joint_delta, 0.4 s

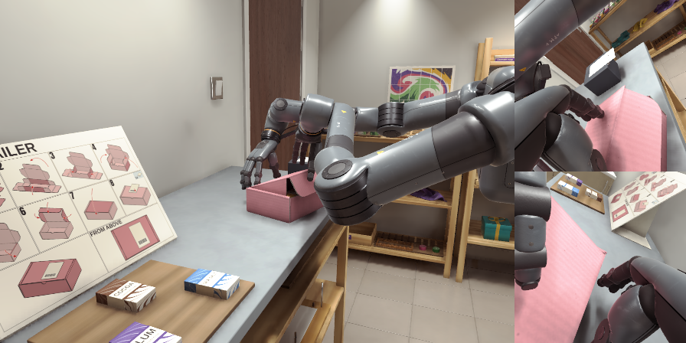R joints 65 32 -41 53 94 -78 -48, 688 -110 916, -14 7 -99, 28 96 3, 96, tips 17 -13 122, 29 102 125, 6 107 125, -18 107 121. L joints 54 32 -52 111 52 -64 12, 547 -97 980, 15 -9 -98, -43 89 -14, 96, tips 18 15 121, 28 -97 126, 6 -107 125, -18 -107 121. Torso joints 632. Base. Camera 174 938 1240, 45 -86 -24, -89 -46 -1

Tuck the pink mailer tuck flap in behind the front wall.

R497503502503500500500500t500500500i500504498m500500500r500499500 L425512491541361598514500t498497501i501491498m500500500r500501500 B500500500
